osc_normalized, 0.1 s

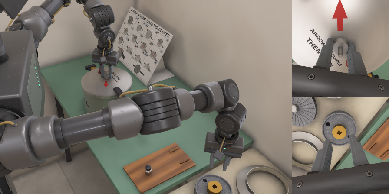R 680 -220 198, 0 0 -100, -91 41 0, 32. L 381 368 184, 0 1 -100, -91 42 0, 25. Base. Camera 291 -803 988, 18 76 -62, 98 -20 3

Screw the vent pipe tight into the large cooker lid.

[0.000, 0.000, 0.000, 0.000, 0.000, 0.000, 0.43, 0.000, 0.000, 0.000, 0.000, 0.000, -0.016, 0.27, 0.000, 0.000, 0.000]
